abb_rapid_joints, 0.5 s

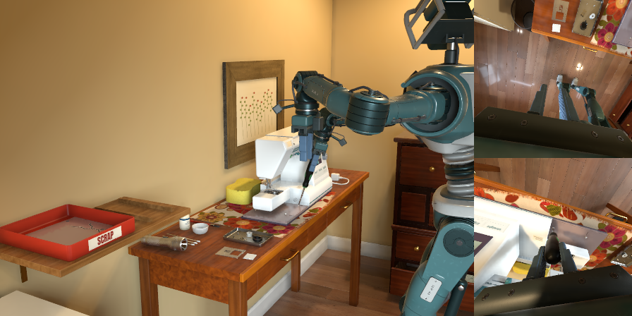R joints 64 35 -74 99 -127 87 32, 518 -145 947, 30 -3 -95, -45 87 -17, 25. L joints 92 77 -80 123 97 -99 46, 358 328 1095, 1 0 -100, 1 -100 0, 24. Torso joints 468. Base. Camera -138 1598 1382, 48 -85 -21, -87 -49 -2
T_ROB_R: MoveAbsJ [64.2,34.7,-73.9,98.8,-126.8,86.9,31.7], vmax, fine, tool0;
T_ROB_R: g_MoveTo 25.3;
T_ROB_L: MoveAbsJ [91.9,77.2,-80.0,122.5,96.8,-99.4,46.3], vmax, fine, tool0;
T_ROB_L: g_MoveTo 24.3;
Set_torso [468.5];
Set_base [0.0,0.0,0.0];

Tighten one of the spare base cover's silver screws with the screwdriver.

T_ROB_R: MoveAbsJ [71.9,36.2,-83.5,98.5,-121.3,81.2,-27.4], vmax, fine, tool0;
T_ROB_R: g_MoveTo 0.3;
T_ROB_L: g_MoveTo 24.8;
